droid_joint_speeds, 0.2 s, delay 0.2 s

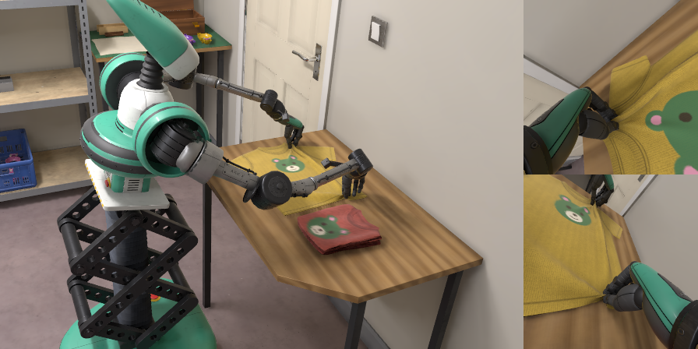R joints 66 22 -37 51 74 -68 -54, 676 -160 776, 4 5 -100, 49 87 6, 0, tips 14 39 125, 21 50 125, 6 47 126, -12 47 122, -28 49 109. L joints 86 43 -89 79 51 -51 51, 669 209 776, 2 0 -100, -100 0 -2, 0, tips 15 -36 125, 22 -51 126, 5 -52 126, -12 -47 122, -28 -49 109. Torso joints 190. Base. Camera -326 -1484 1799, 39 77 -51, 90 -43 5

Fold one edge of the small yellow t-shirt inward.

[-0.04, 0.09, 0.01, 0.24, -0.03, -0.02, 0.12, 1.00, 0.000, 0.000, 0.000, 0.000, 0.000, 0.000, 0.000, 0.000, 0.000, 0.000, 0.000, 0.000, 0.000, 0.000, 0.000, 0.05, 0.06, 0.03, 0.12, -0.03, -0.07, 0.02, 1.00, 0.000, 0.000, 0.000, 0.000, 0.000, 0.000, 0.000, 0.000, 0.000, 0.000, 0.000, 0.000, 0.000, 0.000, 0.000, 0.000, 0.000, 0.000, 0.00]
